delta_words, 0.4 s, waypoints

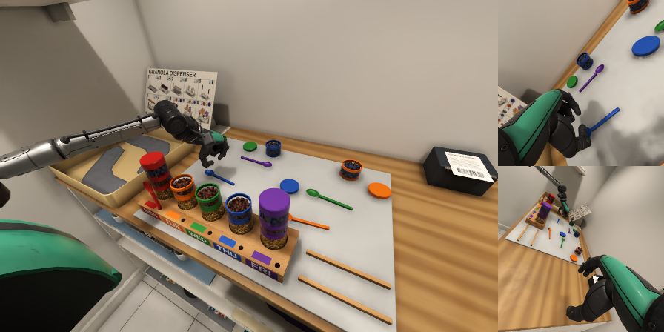R 549 226 109, -17 97 19, -62 -25 74, 69, tips 15 5 124, 24 89 125, 6 89 126, -10 40 66, -21 40 59. L -131 366 496, -10 99 7, -62 -1 -78, 10, tips 17 -29 106, 18 -65 108, 6 -43 74, -10 -40 66, -21 -39 60. Base. Head 29 31. Camera 439, -4 61 79, 100 6 0

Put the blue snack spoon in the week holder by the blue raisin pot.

R right 0t500500500i500500500r500500500l500500500 L left 6 down 71 away 3 tipaway 1 ccw 3 tipleft 1 open 1t500500500i500499500m500500500r500500499l500501500 B500500500
